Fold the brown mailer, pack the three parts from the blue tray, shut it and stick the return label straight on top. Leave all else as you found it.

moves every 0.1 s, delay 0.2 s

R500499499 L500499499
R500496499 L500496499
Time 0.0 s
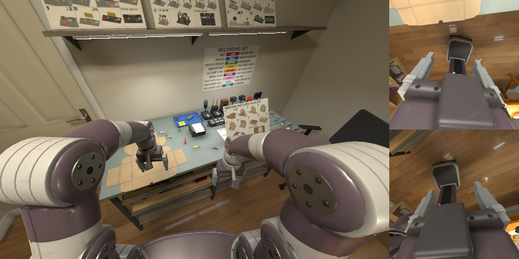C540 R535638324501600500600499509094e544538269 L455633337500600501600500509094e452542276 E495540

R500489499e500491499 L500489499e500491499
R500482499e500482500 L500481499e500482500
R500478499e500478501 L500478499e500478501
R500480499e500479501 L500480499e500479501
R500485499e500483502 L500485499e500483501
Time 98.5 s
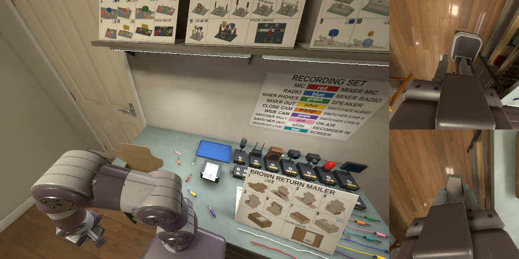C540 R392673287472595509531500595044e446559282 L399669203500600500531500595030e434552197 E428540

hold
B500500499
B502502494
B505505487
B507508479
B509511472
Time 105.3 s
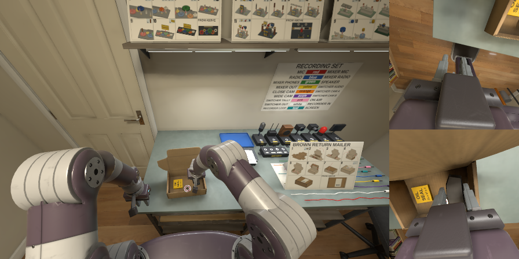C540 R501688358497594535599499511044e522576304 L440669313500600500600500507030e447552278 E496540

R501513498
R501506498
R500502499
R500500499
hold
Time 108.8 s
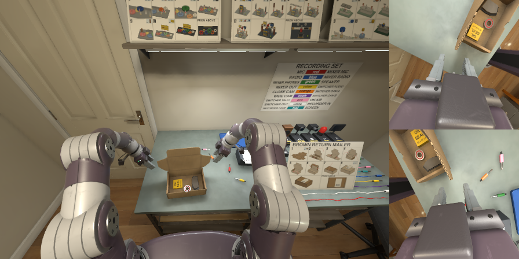C540 R531660374463593503514502599045e549565316 L439659362535593513538499407045e436564302 E496540

R476501497500490500500 L525502504501510500500
R482500497500497501460 L519500502501504500460
R490499497500500501460 L510499499501501500460
R497498497500500500466 L504498498500500500460
L500498499500500500484
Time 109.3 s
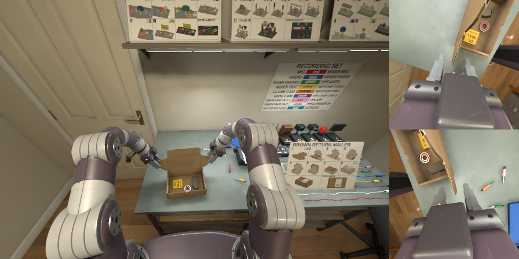C541 R522661373463593499501501600034e545566317 L448661364536593510525500403045e440565304 E496540

R501499499501502500500 L501499499500497500500
R501499494501511500500 L504499493500481500500
R502498489500522500500 L509499487500465500500
R502499487500527500500 L513499485500457500500
R501499488500528499500 L515499487499456500500
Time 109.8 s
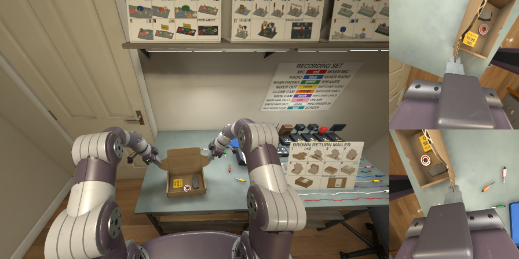C541 R522661372463593502507501600002e545565315 L450660363535593513535500406002e441564302 E496540

R500499491499528499500 L516499491499456500500
R499499493499527499500 L517500494499458500500
R499499495500521499500 L514500496499467500500
R499499496500515500500 L510500498500476500500
R499499497500512500500 L508500499500481500500
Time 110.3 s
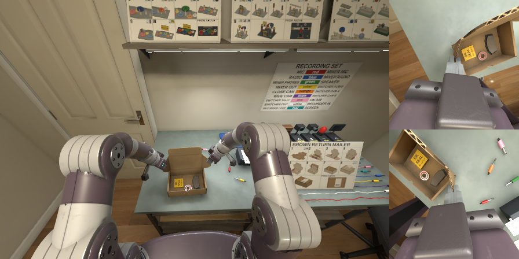C540 R521661367468593520555500584002e543558306 L457660358514593535592501460002e450555292 E496540

R499499497500511500500 L508500500500482499500
R499499497500512500500 L510500500499480499500
R498499496500515500500 L511500501500475500500
R498499496500518500500 L513500502500472500500
R497499496500519500500 L514500503500469500500
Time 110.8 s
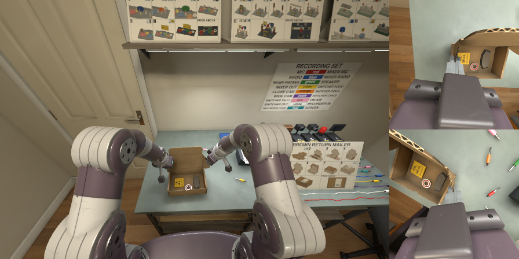C540 R520661366474593527573500568002e541556303 L462660358501593537600500498002e457552294 E496540

R496500496500523500500 L515500507500463500500
R494500497500525500500 L514500508501464500500
R492500497500524500500e487496501 L508500504501480499500
R491500497499522501500e488503496 L500500499500499499500e501501501
R489500497499525501500 L492500495500517499500
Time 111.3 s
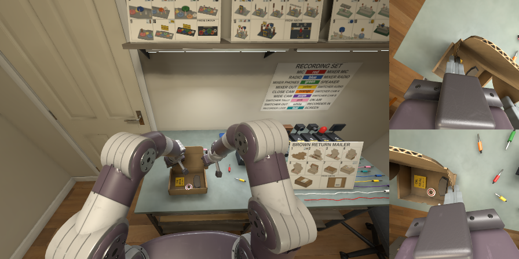C540 R518661364487593535593500536003e536552302 L470660362479593531584501555002e466559296 E496540

R488500497499529500500 L488500493499529499500
R487501498500532500500 L486500493499533499500
R486501501500536500500 L487500495499531500500
R486501503500537500500e482515506 L488500496499529500500
R492501502500523501500e489512503 L489500498499526500500e492493506
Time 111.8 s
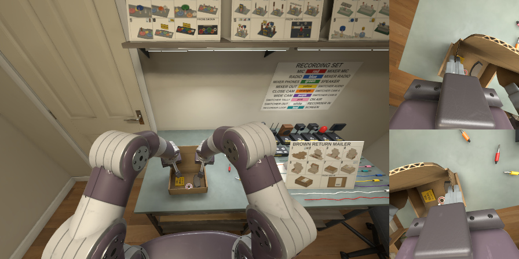C540 R513659364505593537599500488002e529554300 L467659361491592537597500525002e461555294 E496540

R499501500500504501500 L490500500499522500500e487497506
R507501497500482501500 L493500500499516500500e490501504
R513500495500466501500 L495500500500511500500e493502502
R515500496500464500500 L496500500500507500500e495502501
R513500498500471500500e515493499 L498500500499504500500e498502501
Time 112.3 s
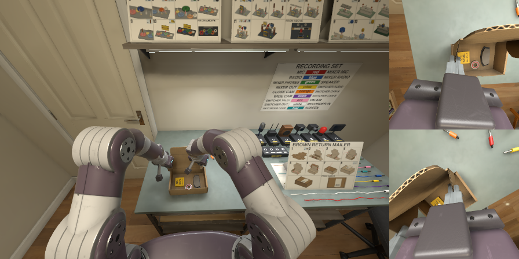C540 R510661365513593535594500465002e526559300 L462660360507593537598500481002e455553295 E496540

R510500500500475500500e508498499 L498500500499502500500e499500502
R510500500500476500500 L499500498500501500500
R511500501500478499500 L499500498500501500500
R511500502500480499500e511500506
R511500500500485499533e510502502 L498500496499500500533
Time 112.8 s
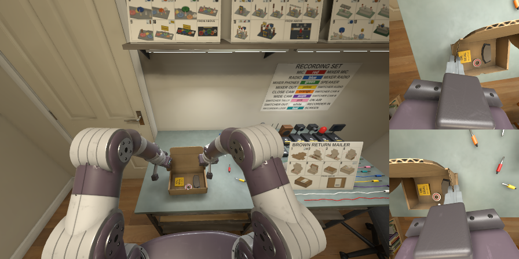C540 R516661364491593537598501521002e534554300 L461661361510592537596500473002e453554296 E496540

R513500495500493499500e508499499 L494500492
R516499486500502500500e507495493 L488499484500496500500
R518497477500509500500 L485496475500491500500
R517494478499518504500 L485497475498482494500
R512491488496527513500 L486499485496473483500
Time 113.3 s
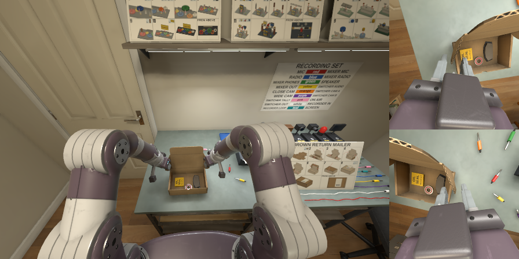C541 R522660362484593534591501542035e539553298 L458660357510593536597500474035e452553292 E496540

R510487498493532521500 L485501495493466475500
R511482502491533523500 L481502501491465472500
R510478506490533523500 L481504507489465472500
R506477511489533523500 L486507515488465472500
R500480517488532522500 L495508520486466472525
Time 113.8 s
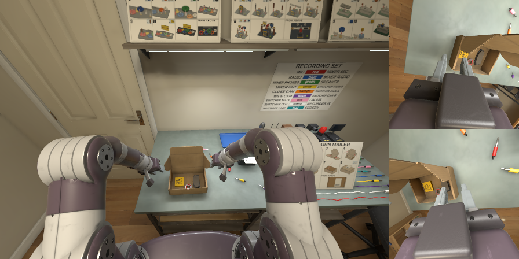C540 R529654357477591534596527495035e544550292 L450660351522591535592469524035e445553289 E496540

R493485522487531522500 L503507522484468473500
R488491523485531522540 L507505519482468473500
R487494521484531522540 L507503514481469473500
R488495516484530522540 L505500509485476479500
R490496512483529522515 L503499503492489490500
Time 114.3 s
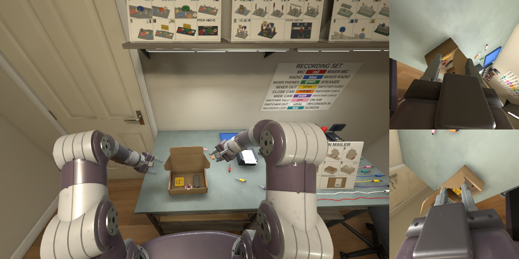C540 R528646366460586532558551436046e548549296 L448664360547582532535449579060e435562301 E496540

R494497507486523517500
R498498503493511509500
L501499499501500500500
hold
hold
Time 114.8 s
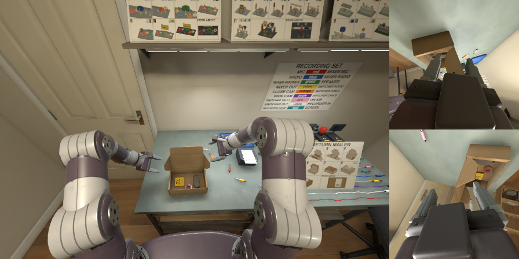C540 R523644372447579530508540409090e550552303 L449664363555577531508458590060e432565305 E496540

R487499499501500500490
R473499499501501500500
R461500499501501500500
R454501499
R452502499502500500500
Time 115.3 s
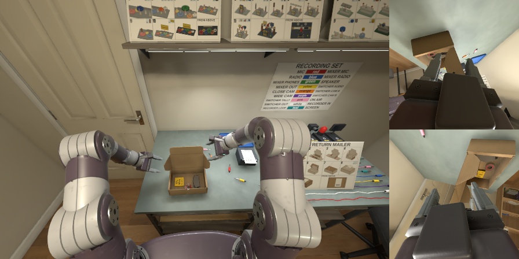C540 R518644372447579531508541409080e547552303 L449664363555577532508457590060e432565305 E496540

R454503499
R460504499
R468504498501500501460
R483502492501501501460
R496501486501500500460
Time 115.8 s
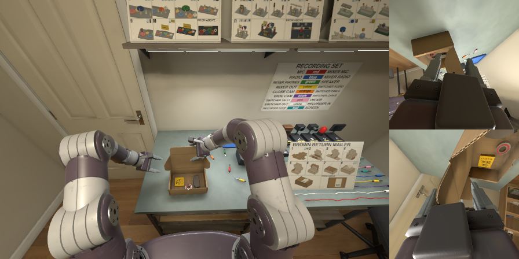C540 R494646373448579533507543410080e536554304 L449664363555577532508457590060e432565305 E496540

R502501487501500500473 L501499498
R502503492
R501507497
R501511498500500500531
R501513492
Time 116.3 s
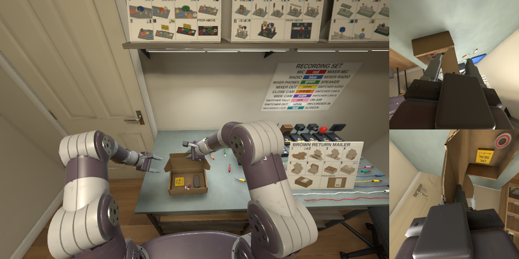C540 R490648368448578534507544410014e534554302 L449664363555577532508457590060e432565305 E496540

R501515485500500500540
R500518485502499502535
R499520490505499503525
R499519498511499503500
R498514505516499503500
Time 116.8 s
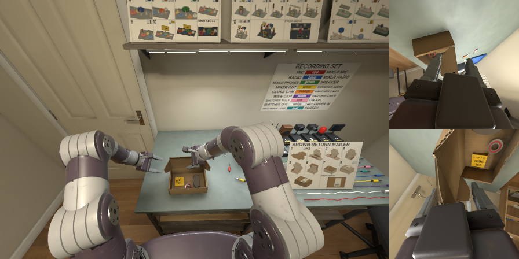C540 R490652364449578536507546411080e534555301 L449664364555577532508457590060e432566306 E496540

R499509506518499503500e503526487 Le500500501
R500504505516500503500e502520492 Le500499501
R500493505504500502500e500499502 Le499499500
R499482504490500501500
R500476507483500500500
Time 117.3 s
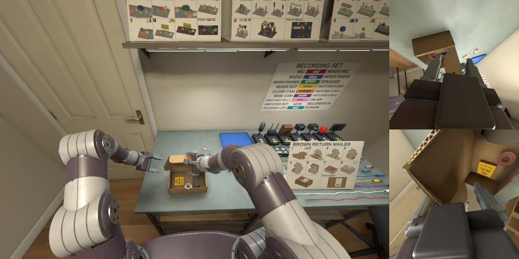C540 R490658365446565554506567426094e535565294 L449664363555577532508457590060e432565306 E496540

R503476509483500499500
R515481507489500499500
R528487504
R539488503499500501500
R545488504
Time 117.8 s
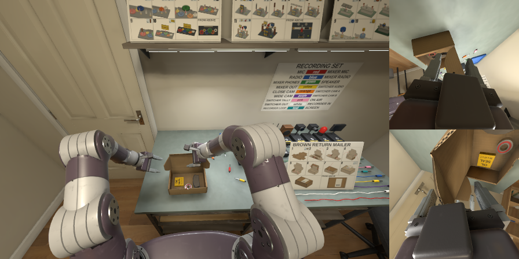C541 R492649368447576539507549413094e536554300 L449664363555577532508457590060e432565305 E496540

R547492505499498500500
R547495504499496500500
R547499503498496500500
R546503502498496500500
R536517499498495500500
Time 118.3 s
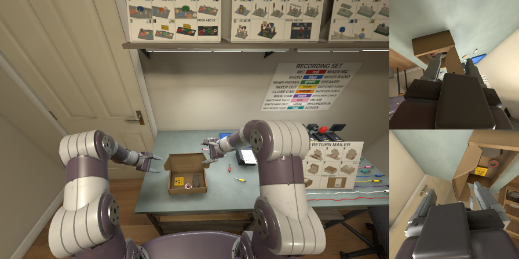C540 R515644370446576536509548413094e546551300 L449664363555577532508457590060e432565305 E496540

R524530496499495500466
R511536494499496500500
R501535494498496500500
R497528494498496500500
R498520495499496500500
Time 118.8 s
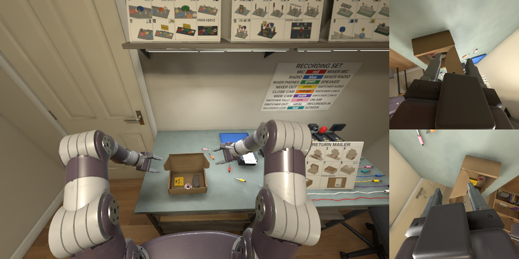C540 R531655370442576529516545412060e555558309 L449664363555577532508457590060e432565305 E496540

R499510496
R500503498
R500499499500500500500
R500499499
R499498501500500500508 L500499501500500500508
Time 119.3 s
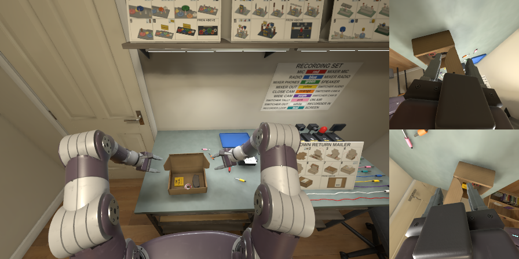C540 R530665368441577524521543412060e556564314 L449664363555577532508457590060e432565305 E496540

R493495512 L504495512
R484492522500501500504 L509492521501501500505
R474493516503498499500 L520493517503504502500
R468495503506493498500 L529496506505507503500
R471496493507491497500 L529496498507509503500
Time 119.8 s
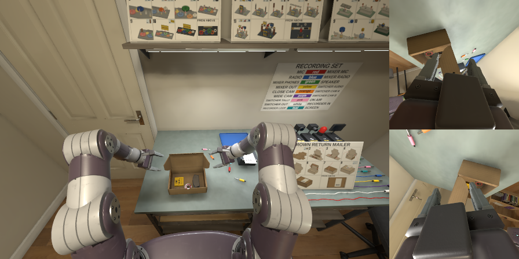C540 R527663373441577524520543412072e554565316 L451663368555577532508457590072e433566307 E496540

R477496491507492497500 L524496495507509503500
R487497495504495499500 L514497496
hold
R499500500 L501499500500500500500
R500500499500500500500
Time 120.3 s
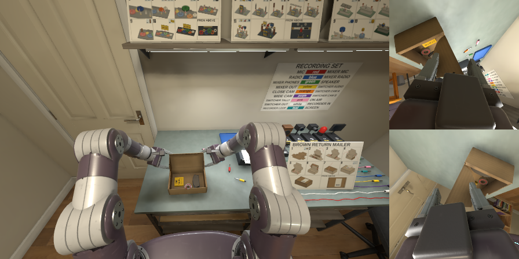C540 R514661373441577524533550420072e547563314 L463661369555577532522450584072e440564307 E496540

R500498498499501500470 L500498498499499499470
R500496494489507502500 L500496494489493497500
R500494490478513503500 L501494490478487495500
R500493489472516502500 L501493489472484495500
R500494489473516502493 L501492489473484495493
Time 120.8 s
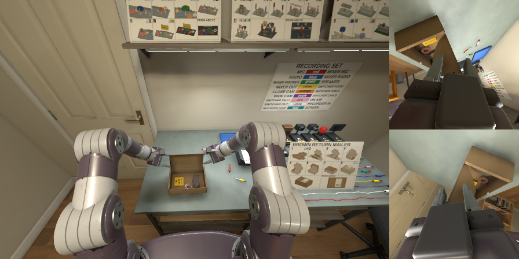C540 R514661372441578522529545416042e547563314 L463661368555578529518455587042e440564307 E496540

R500496490484511502500 L502495491485488497500
R499499491498506501500 L503499492499494498500
R499504485512503502500 L503503487512498499500
R500508478522501502500 L502507480521499500500
R502513474525500501500 L501511476525499502500
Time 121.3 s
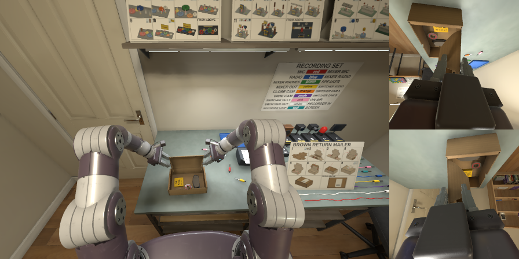C541 R514659367442581508508515401036e547561314 L464659363557581516494484599035e441562306 E496540

R504516475525499500500 L500515477526501503500
R505519480525493496500 L499517481525507506500
R505520485524486492503 L498518486523513510504
R505519489519478487500 L497518490518522515500
R505518490512474484505 L497517491511527517504
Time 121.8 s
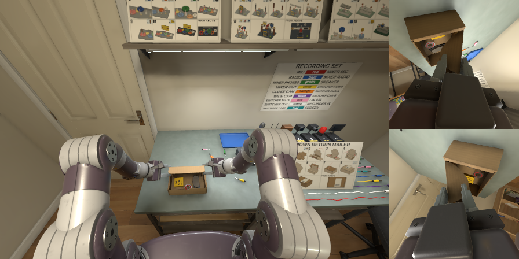C540 R514665357439569539510556418036e548563306 L464665354555569547499445583035e440563298 E496540

R504518490499479488500 L498517489498522511500
R503518488486487493500 L499517488486512505500
R502516488480495496500 L499516488480505502500
R502514490480499498500 L499512490480502500500
R501508494487500499500 L499506493487500500500
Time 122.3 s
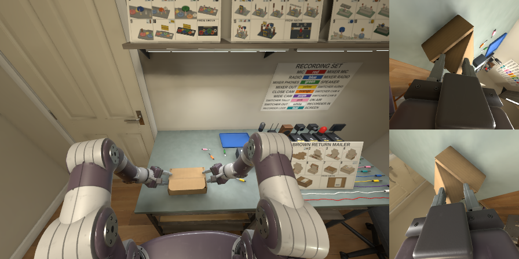C540 R517675352440576525548559435045e550568310 L463675348556576532539441571044e438568302 E496540

R501500498 L500500498495499500503
R501486504500503500500 L499486504500497499500
R503474510500505501505 L496474510501496499503
R509473513 L489473512
R514478512500502500517 L483479512499498500500
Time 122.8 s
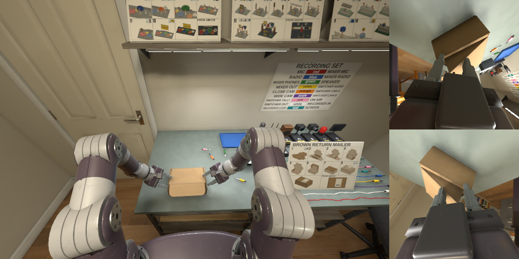C541 R517677349442581510549545425045e549567314 L462676346556581518538456581047e438568306 E496540

R513475510501504500500 L479489518497494499500
R510468506501508500500 L476497526496488499540
R503458502501510501500 L477501535495485499540
R496450499501510501500 L481503543495485500515
R482452496501510501500 L496506547495485500500
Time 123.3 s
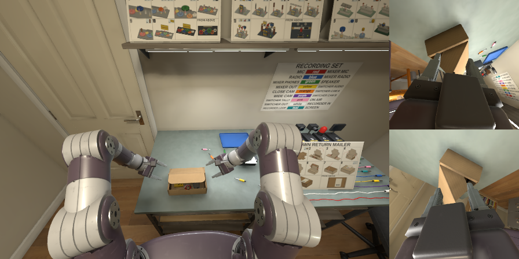C541 R523663355443580516542545421061e552559307 L453668355555581521528458586079e434565305 E496540

R467461495500509502500 L512509548495484499500
R456477495500509502500 L520510549496484499500
R450490496501509502500 L524511547497485499500
R450497496501510503500 L532512536499490499500
R453500496501510503500 L541513524
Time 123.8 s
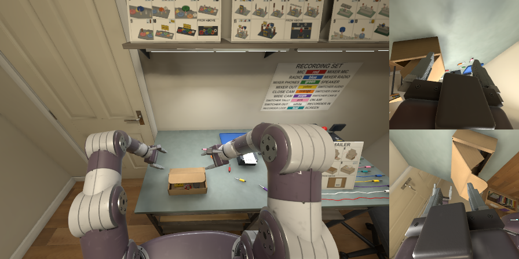C540 R511642354445579527526547415061e545547290 L453671380550583527502468595094e436575317 E496540

R462500497502509503500 L548514512
R471502495502509503500 L551514503501500500500
R485514483 L547512498
R497529471e497512496 L540509496
R503537469500500501500e496516501 L531505495e512503501
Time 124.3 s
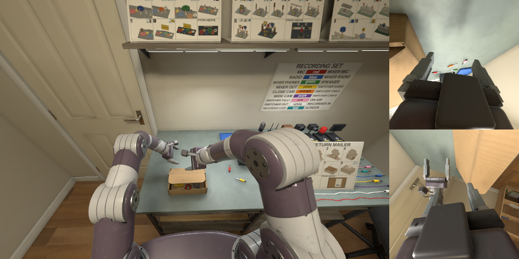C541 R488642353448576539508550414061e537548285 L474679392548583529494470595094e448584324 E496540

R503539475 L523502495
R501534486e491518515 L513500496
R500528496e490515519 L504499496e503499502
R499520507500500499500 L500500496
R499513514 L500500496
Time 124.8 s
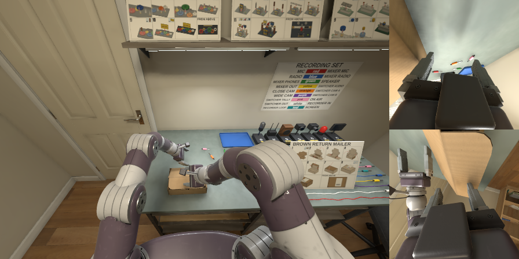C540 R487659341447574540506550414061e533556287 L488681391548582530494469595094e457585325 E496540

R499506519
R499504521
R499501516
R499499509
hold
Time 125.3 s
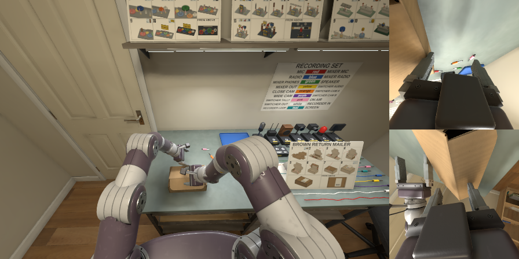C540 R487666348447576539506549413063e531561296 L488681390548582530494469595092e457584325 E496540

hold
hold
R498500507493500500500
R497501511484501500500
R498508510482501499500
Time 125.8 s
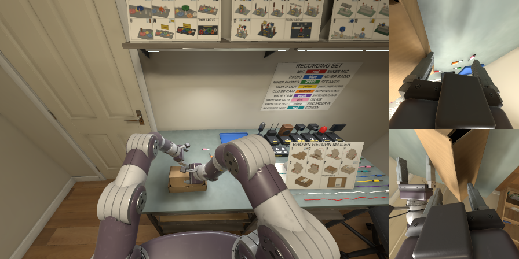C540 R487666350447576539506549413062e531561297 L488681390548582530494469595093e457584325 E496540

R498514505485501499500
R499516501489501500500
R499515499492500500500
R499514499492500500500
R499512500492501500510
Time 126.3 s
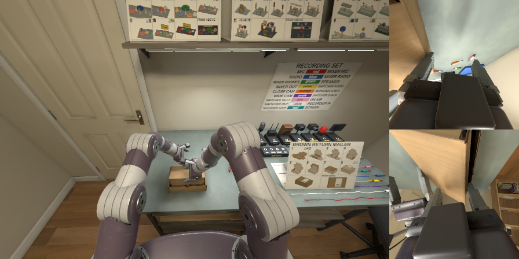C540 R487671352449585516506522403063e528562311 L488681390548582530494469595093e457584324 E496540

R499506498
R499501493501500500509
R499501487505500500500
R500502485507500501500
R501507486507500501500
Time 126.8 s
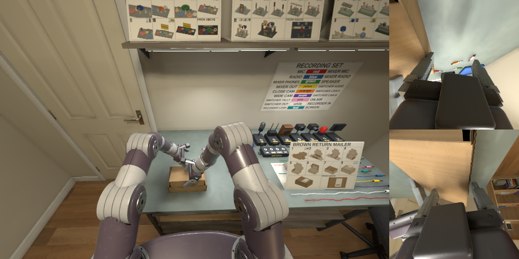C541 R487677350450586507506512401082e527565315 L489681390548582530494469595093e457584324 E496540

R502512490507500500500
R501515494505500499500
R501514496503500499500
R501511497 L500499499
R501509498
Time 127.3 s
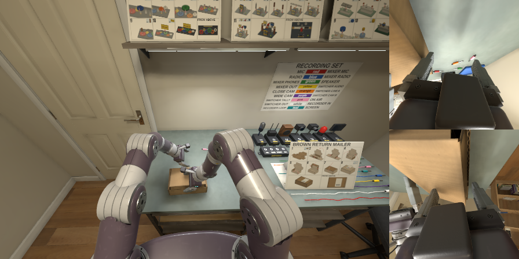C540 R487681346449584519506525403082e526568311 L489681389548582530494469595094e457584325 E496540

R501505498499500500500
hold
hold
R500491498 L496493503
R501479499 L492486506
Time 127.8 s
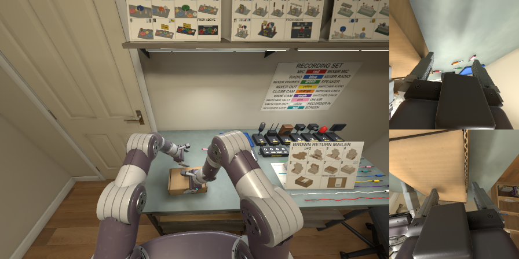C540 R487684345449583520506527404083e526570311 L489681389548582530494469595094e457584324 E496540

R502465502 L493473504
R506459504 L496462499
R518463514503499501500 L495456491
R531473526507498502500 L490459481500501501500
R539485534508497502500 L483475469502509506500
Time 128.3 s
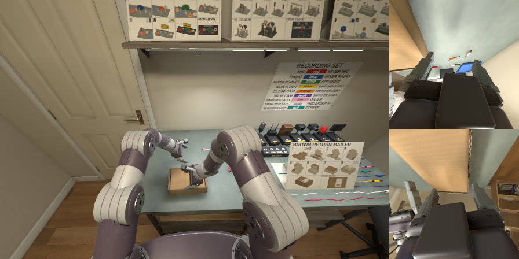C541 R488671346449584519506526404082e529560306 L486671391548582530494469595094e455578321 E496540

R542495536509497501462 L476492459504517512500
R544499537509498501500 L472503454505521515500
R544500537509498501500 L472506451504522515500
R545499537509499501500 L472507451503523515500
R545500537510499501500 L471507451503524515500
